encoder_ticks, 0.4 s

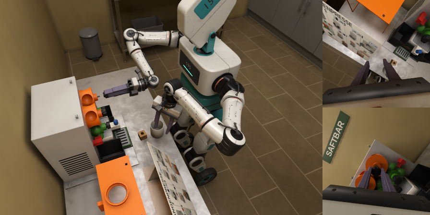R joints 97 23 -118 123 -4 -101 3, 573 -87 365, 100 -4 0, -1 -38 -92, 33. L joints 104 54 -82 127 97 -97 -67, 385 201 320, 19 0 -98, 62 -77 12, 52. Torso joints 361. Base. Camera 641 778 1190, -27 -60 -75, -92 40 0
3154,2314,706,3443,2008,904,2079,33,3228,2663,1115,3493,3155,943,1284,52,361,0,0,2048

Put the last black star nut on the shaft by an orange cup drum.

3151,2318,707,3410,2005,938,2079,24,3228,2663,1115,3493,3155,943,1284,52,361,0,0,2048
